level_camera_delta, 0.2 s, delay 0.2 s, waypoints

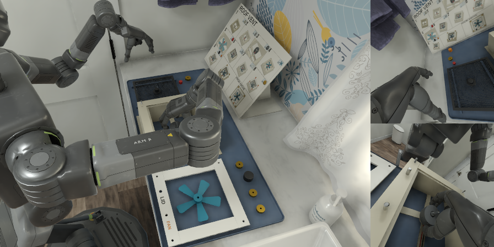R -17 779 697, -1 100 0, -100 -1 -5, 56, tips 15 11 124, 24 82 126, 7 83 126, -10 40 66, -21 39 60. L -175 675 1000, 0 100 0, -80 0 -61, 96, tips 15 12 123, 24 -105 124, 6 -106 125, -10 -40 66, -22 -39 60. Base. Camera 822, 1 74 68, 100 -2 0

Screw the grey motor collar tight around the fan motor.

R499499501500420500501t500500500m500500500r500500499l501500500 L499500500500500500500t500500500i500500500m500500500r500500501l500500501 B500500500
